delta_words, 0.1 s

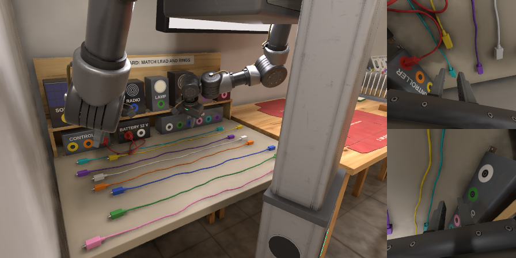R -14 377 992, -2 90 44, -88 -23 42, 25. L -325 358 747, -30 95 -3, -3 -4 -100, 25. Base. Camera 437, 1 38 93, 100 -2 0

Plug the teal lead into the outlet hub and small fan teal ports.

R right 33 away 18 tipnear 1 cw 9 tipright 5 L left 8 down 4 near 4 tipnear 2 ccw 9 tipleft 3 B500500500
